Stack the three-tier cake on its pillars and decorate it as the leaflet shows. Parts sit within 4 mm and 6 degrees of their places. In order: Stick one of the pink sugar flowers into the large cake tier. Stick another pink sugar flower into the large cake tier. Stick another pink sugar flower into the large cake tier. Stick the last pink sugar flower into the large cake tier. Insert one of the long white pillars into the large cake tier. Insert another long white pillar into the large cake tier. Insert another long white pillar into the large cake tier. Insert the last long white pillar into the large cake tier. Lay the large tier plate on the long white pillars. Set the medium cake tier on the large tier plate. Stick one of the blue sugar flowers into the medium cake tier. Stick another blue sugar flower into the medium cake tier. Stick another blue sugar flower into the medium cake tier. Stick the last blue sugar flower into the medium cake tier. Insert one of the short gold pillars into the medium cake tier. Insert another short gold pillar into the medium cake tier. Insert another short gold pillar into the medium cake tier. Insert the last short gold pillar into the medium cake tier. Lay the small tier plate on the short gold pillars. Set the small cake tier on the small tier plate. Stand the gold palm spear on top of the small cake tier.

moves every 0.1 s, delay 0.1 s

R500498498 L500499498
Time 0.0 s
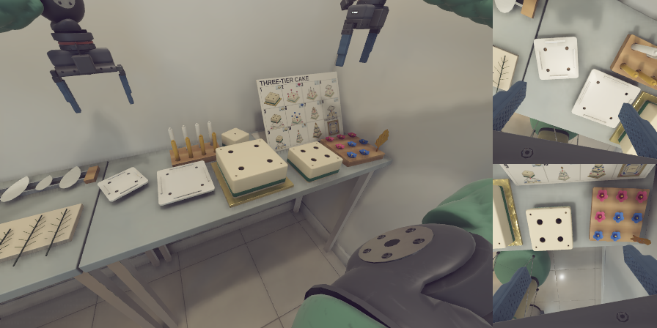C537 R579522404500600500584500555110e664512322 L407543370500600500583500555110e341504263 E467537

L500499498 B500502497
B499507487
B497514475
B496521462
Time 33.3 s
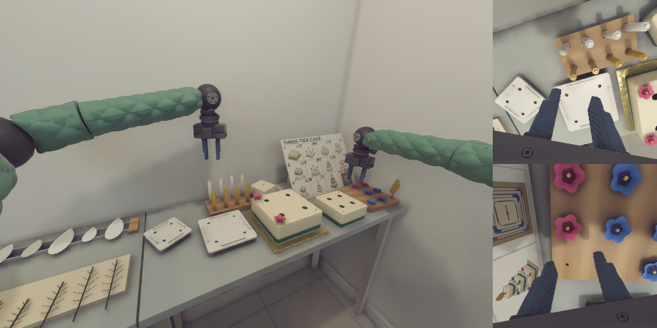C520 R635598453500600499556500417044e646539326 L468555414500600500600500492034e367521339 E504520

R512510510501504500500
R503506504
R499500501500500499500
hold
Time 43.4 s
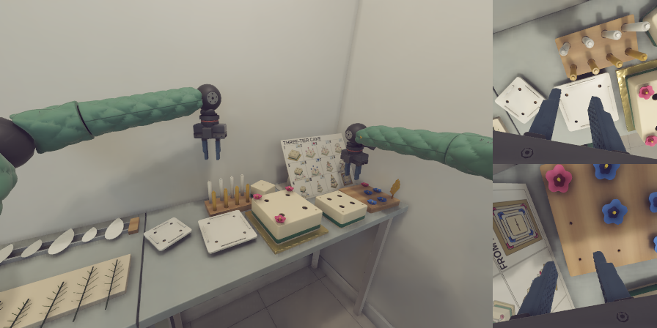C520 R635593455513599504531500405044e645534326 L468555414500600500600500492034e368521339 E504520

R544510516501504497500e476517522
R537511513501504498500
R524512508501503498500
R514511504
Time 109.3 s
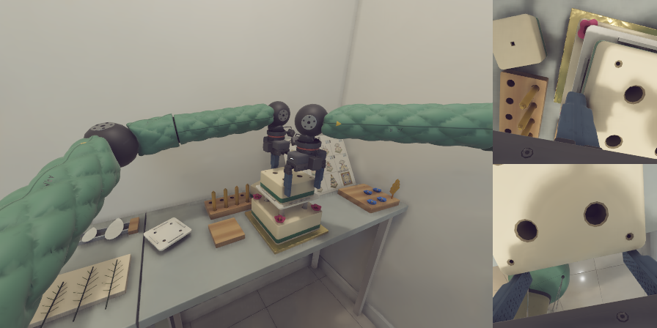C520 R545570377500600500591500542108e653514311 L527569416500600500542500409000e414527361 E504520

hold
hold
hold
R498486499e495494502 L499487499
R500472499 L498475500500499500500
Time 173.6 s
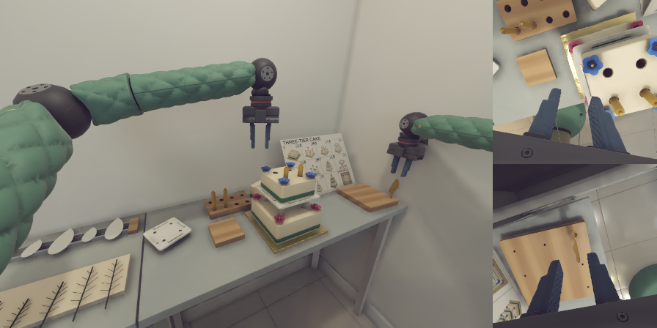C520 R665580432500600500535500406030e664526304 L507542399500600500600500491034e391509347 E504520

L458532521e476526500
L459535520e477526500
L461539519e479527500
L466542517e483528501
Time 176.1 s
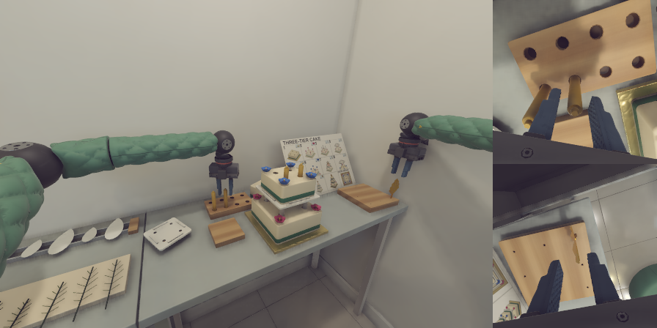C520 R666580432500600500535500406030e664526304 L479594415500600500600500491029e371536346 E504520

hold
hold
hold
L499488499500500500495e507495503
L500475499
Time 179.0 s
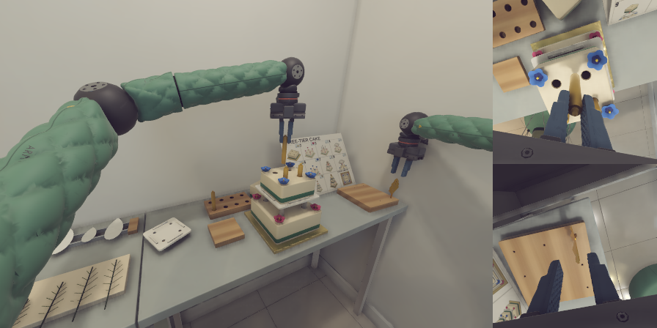C520 R665580432500600500535500406030e664526304 L534537407500600500600500491015e421505354 E504520

L506504498
L513508497
L514510497
L510510497
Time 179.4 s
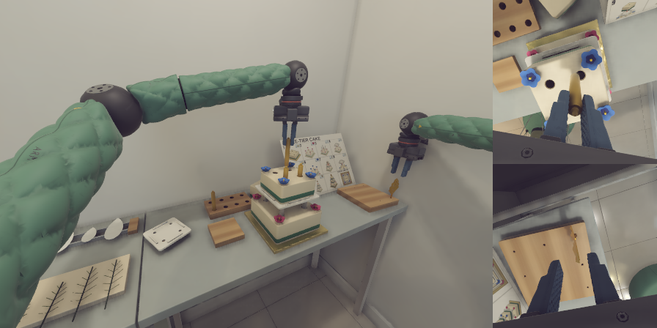C520 R665580432500600500535500406030e664526304 L539541406500600500600500491015e424506355 E504520

L503510498
L499512498
L498515499e505510505
L499520499
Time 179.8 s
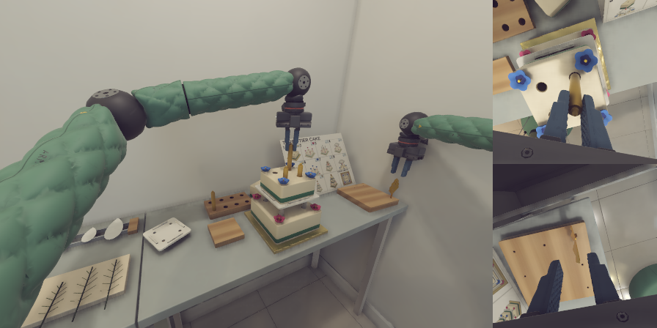C520 R665580432500600500535500406030e664526304 L540547406500600500600500491015e424508356 E504520

L499522499
L499522499
L499518499
L499513499
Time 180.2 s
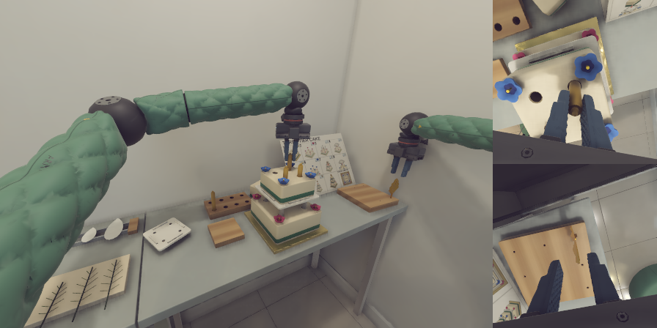C520 R665580432500600500535500406030e664526303 L540556406500600500600500491015e423513357 E504520

L499508499
L499505499
hold
L498500499
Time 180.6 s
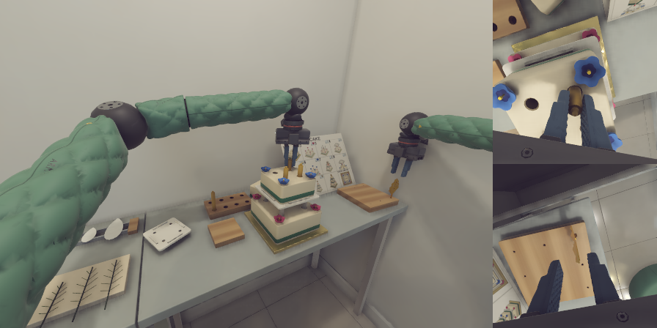C520 R665580432500600500535500406030e664526304 L540559406500600500600500491015e422514358 E504520

hold
hold
L499499499500500500519
hold
hold
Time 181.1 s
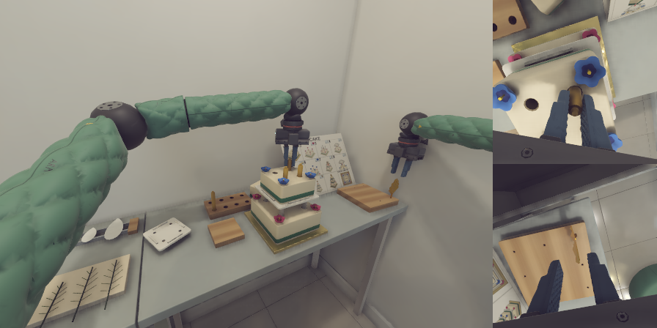C520 R665580432500600500535500406030e664526304 L540559406500600500600500491017e422515358 E504520

hold
hold
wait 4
L499498498
hold
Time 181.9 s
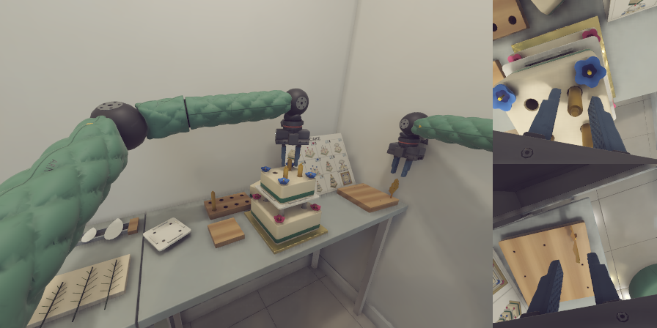C520 R665580432500600500535500406030e664526304 L540559406500600500600500491034e422515358 E504520

hold
hold
L499487499e509497500
L498474499e511490498
L497458499e512485496
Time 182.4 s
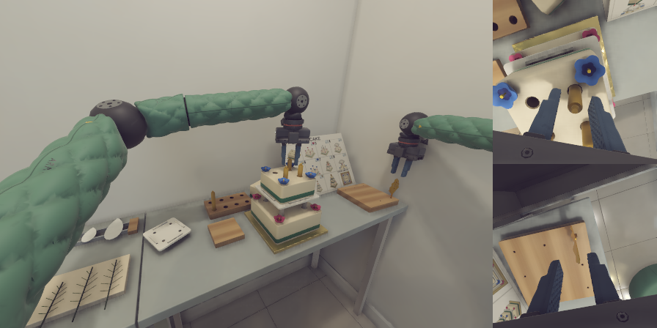C520 R665580432500600500535500406030e664526303 L540554406500600500600500491034e423511357 E504520

L494452499e511485495
L482452500501501500500
L469464500500502500500
L455486501500503500500
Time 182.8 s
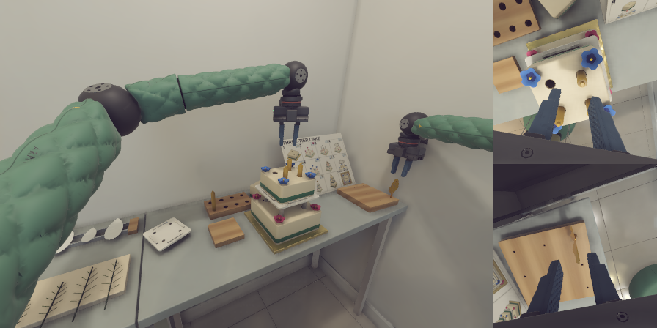C520 R665580432500600500535500406030e663526304 L533537406500600500599500489034e419504354 E504520

L449507502500503500500e463513498
L448523502500503500500e460519499
L453528501500503500500e463521499
L456530501500503500500e465523499
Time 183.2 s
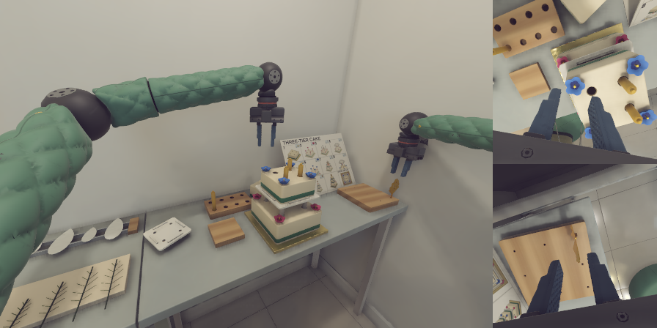C520 R665580432500600500535500406030e664526304 L513544407500600500599500485034e401510351 E504520

L455532501500504500500e465524497
L454532501500503500500
L453532501500503500500
L453532501500503500500
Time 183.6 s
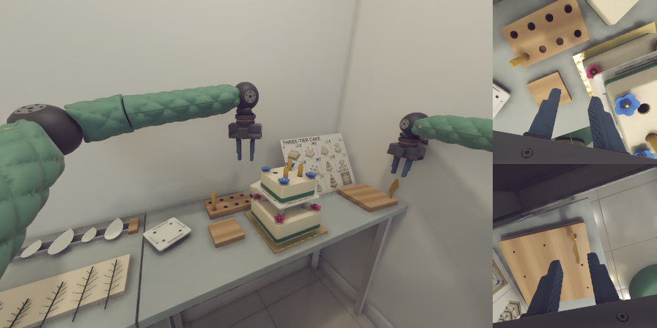C520 R665580432500600500535500406030e664526304 L495557408500600501598500480034e384518348 E504520

L454532501499503500500e469523492
L455533501500503500500
L458532501500503500500
L462531500
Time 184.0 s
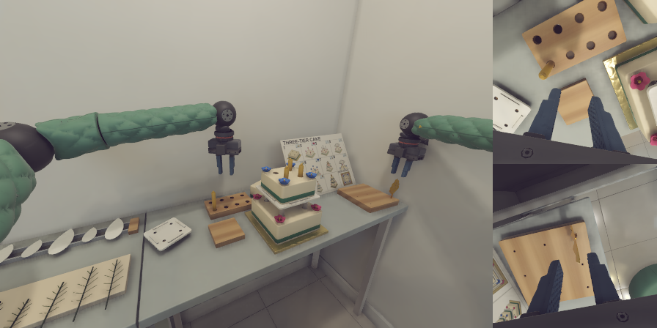C520 R666580432500600500535500406030e664526304 L477572409500600500597500476034e369527342 E504520

L469528500500502501500
L479523500e490514497
L489516500500501500500e497508500
L495508499
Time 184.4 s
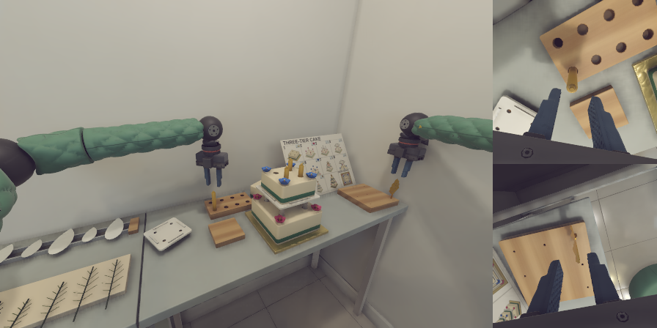C520 R666580432500600500535500406030e665526304 L468582409500600500597500474034e362532339 E504520

L498502499
hold
hold
L499505499
L499513498
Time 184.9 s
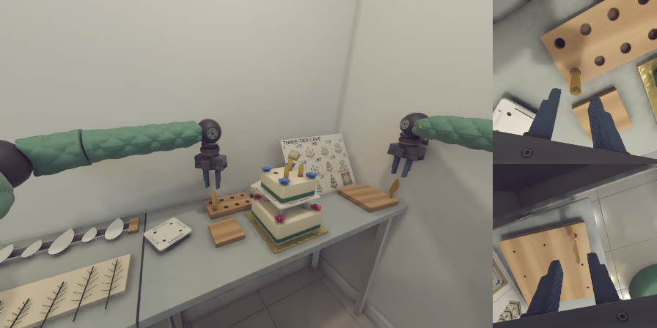C520 R666580432500600500535500406030e664526304 L467583409500600500596500474034e362533339 E504520

L499521498
L499522499
L499518499
L499511499
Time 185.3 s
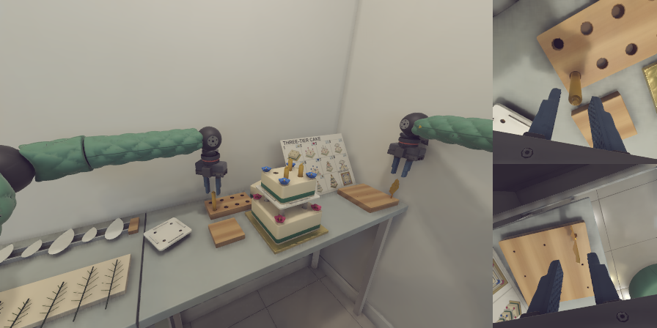C520 R666580432500600500535500406030e664526304 L467592409500600500596500474034e361537339 E504520

L499504499
hold
L499499499
L499499499500500500477
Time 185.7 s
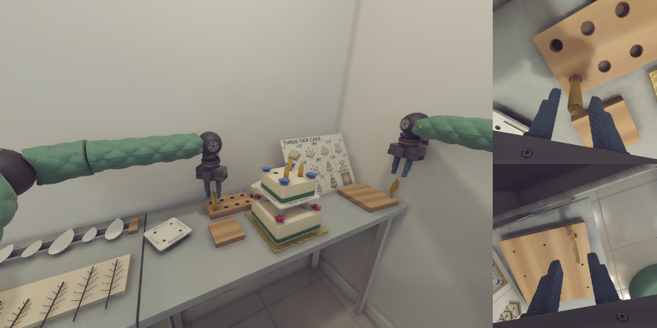C520 R666580432500600500535500406030e664526304 L467594409500600500596500474034e361538340 E504520

hold
hold
hold
hold
hold
L499499499500500500495
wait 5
L499499500
hold
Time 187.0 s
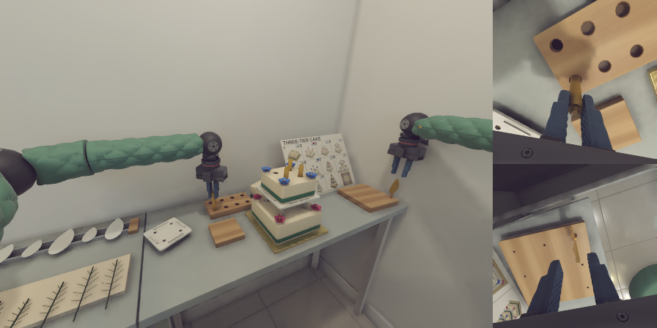C520 R666580432500600500535500406030e664526304 L467594409500600500596500474015e361538340 E504520

hold
hold
L499487499
L500473499e507490503
